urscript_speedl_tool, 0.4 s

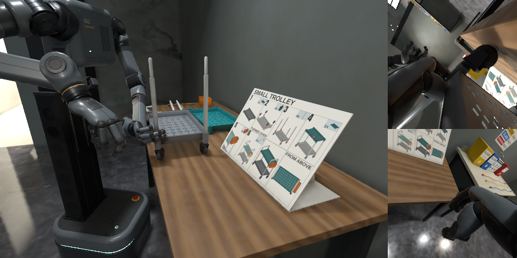R -227 239 507, -1 100 0, 90 1 -43, 50, tips 17 13 123, 27 80 125, 6 80 125, -13 40 66. L -120 294 748, 96 -21 -17, 17 -2 99, 0, tips 15 -46 120, 24 -52 124, 6 -51 122, -14 -43 56. Base. Camera 413, 0 35 94, 100 0 0

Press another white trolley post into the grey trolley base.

speedl(in_tool([0.000, 0.000, 0.000, 0.00, 0.00, 0.00]), a=5) # right
rq_move(122) # right
set_thumb([0.000, 0.000, 0.000]) # right
set_index([0.000, 0.000, 0.000]) # right
set_middle([0.000, 0.000, 0.000]) # right
set_ring([0.000, 0.000, 0.000]) # right
speedl(in_tool([-0.041, 0.003, 0.011, 0.00, 0.00, 0.00]), a=5) # left
rq_move(255) # left
set_thumb([0.000, 0.000, 0.000]) # left
set_index([0.000, 0.000, 0.000]) # left
set_middle([0.000, 0.000, 0.000]) # left
set_ring([0.000, 0.000, 0.000]) # left
set_base([0.000, 0.000, 0.000])
